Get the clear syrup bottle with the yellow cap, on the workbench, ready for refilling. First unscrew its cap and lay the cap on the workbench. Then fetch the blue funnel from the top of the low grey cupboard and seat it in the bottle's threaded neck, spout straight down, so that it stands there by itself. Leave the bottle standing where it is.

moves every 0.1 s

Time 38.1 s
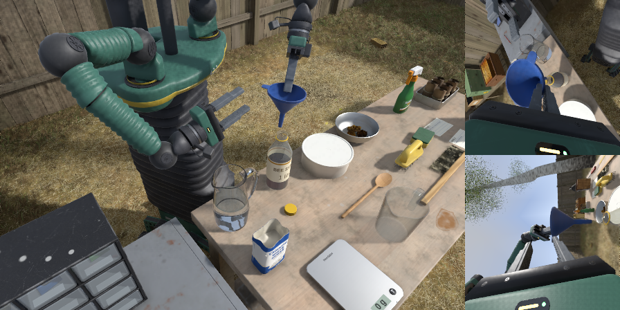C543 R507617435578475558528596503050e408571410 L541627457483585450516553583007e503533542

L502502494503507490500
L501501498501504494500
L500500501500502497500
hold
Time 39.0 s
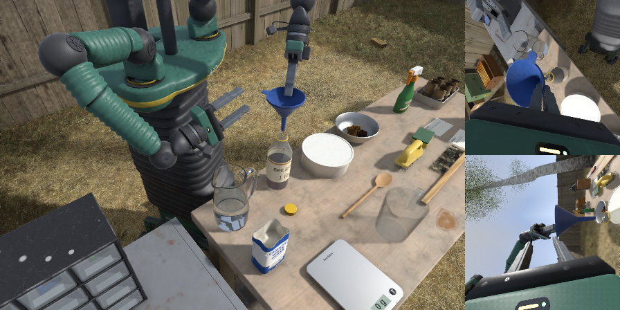C543 R507616435578475558528596503050e408571410 L542629456487587452525549583007e503534539

L500516502500500501500
L500521502
L500524502
L500523501500500500500
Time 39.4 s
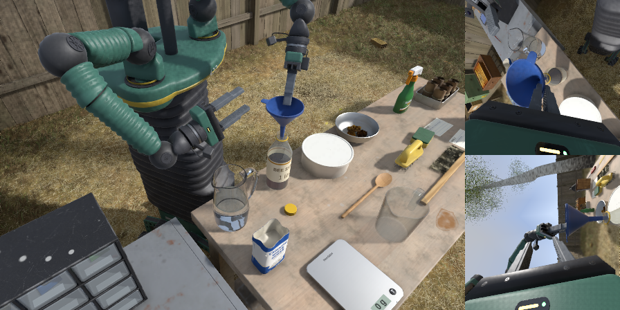C543 R507616435578475558528596503050e408571410 L542639456486587452524550583007e506537537

L500519502
L500513502
L499508502500499500500
hold
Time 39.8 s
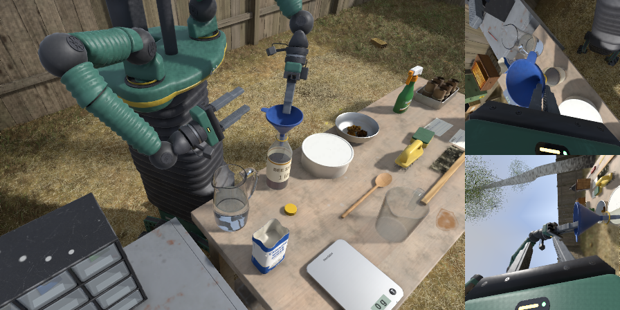C543 R507617435578475558528596503050e408571410 L542645456486587453524549584007e509539535

L499499502500500500500
hold
hold
L500499502
L500501502
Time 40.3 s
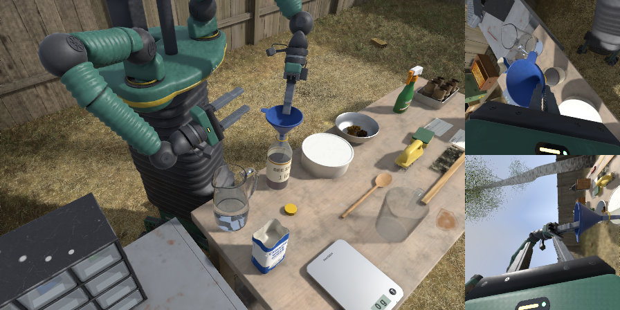C543 R507616435578475558528596503050e408571410 L542646456486587453524549584007e509539535

L500502501500501500500
L499503501
L499503502
L499503502
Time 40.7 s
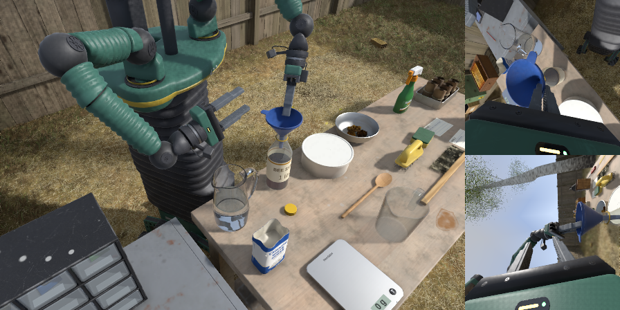C543 R507616435578475558528596503050e408571410 L542647456485587453524549584007e510540534

L499498502
L499498501
hold
hold
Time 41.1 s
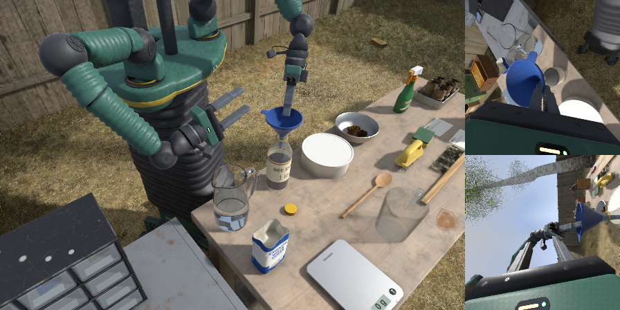C543 R507617435578475558528596503050e408571410 L542647456485587453524549584007e509540534

hold
hold
L499498501500500500523
hold
L500499502
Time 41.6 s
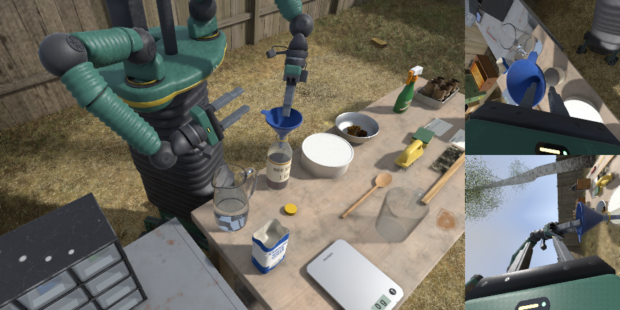C543 R507616435578475558528596503050e408571410 L542647456486587453524549584030e509540534

hold
L500498502
L500495504
L500490506
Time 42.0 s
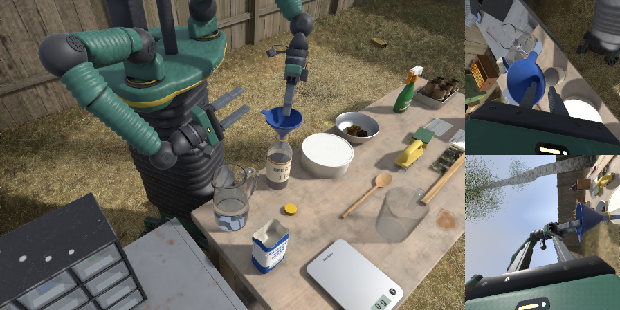C543 R507617435578475558528596503050e408571410 L542646456486587453524549584030e509540534

L501483511
L502476516
L502467523
L501462529
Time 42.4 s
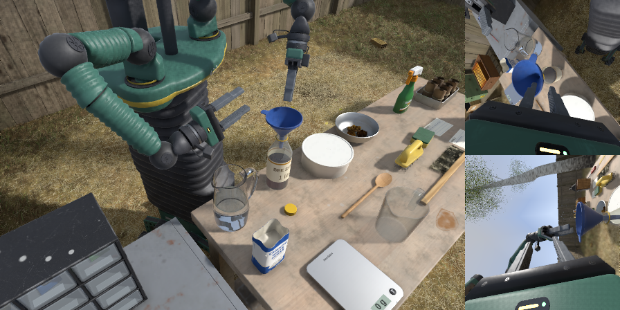C543 R507617435578475558528596503050e408571410 L543635464486587453524549584030e505535540

L499462531
L498466530
L498474524
L499482516
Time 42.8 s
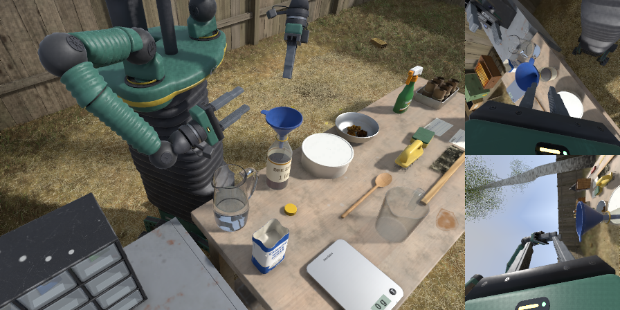C543 R507616435578475558528596503050e408571410 L543623474486587453524549584030e497528549

L499490508
hold
hold
hold
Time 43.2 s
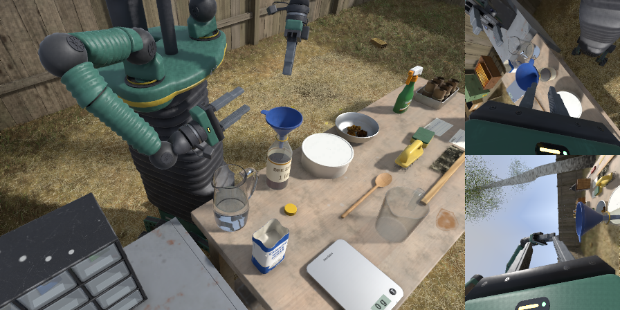C543 R507617435578475558528596503050e408571410 L543621475486587453524549584030e496527550

hold
hold
hold
L500499502
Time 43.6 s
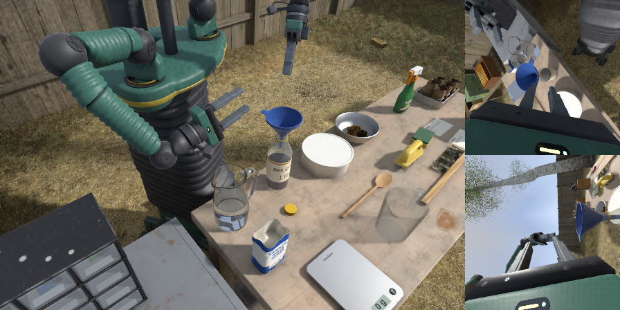C543 R507616435578475558528596503050e408571410 L542621475486587453524549584030e496527550

hold
hold
hold
hold
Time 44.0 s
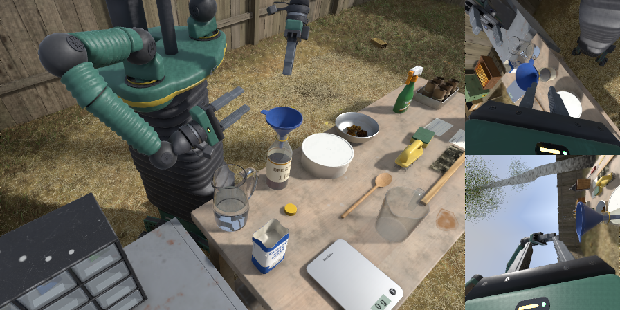C543 R507616435578475558528596503050e408571410 L543621475486587453524549584030e496527550

done
